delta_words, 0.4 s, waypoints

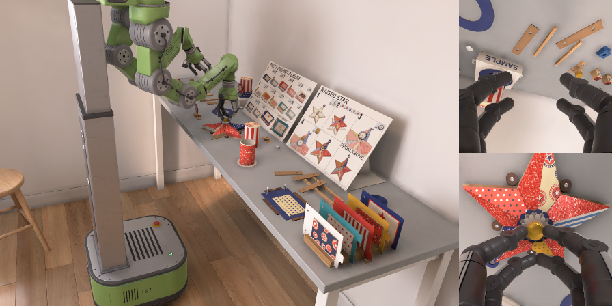R 17 694 1790, 0 100 -1, -92 0 38, 16, tips 18 -16 146, 18 16 146, -18 6 142, -18 -5 142. L -121 579 2143, 38 82 42, -77 4 63, 56, tips 18 36 147, 18 -36 147, -18 -35 147, -18 36 147. Base. Camera 763, 2 44 90, 100 -4 0

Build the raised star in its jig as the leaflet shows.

R right 11 near 13 cw 53 close 15t500513495i500480492m500492496r500508496 L right 0 open 1i500500500m500501500r500500500 B500500500
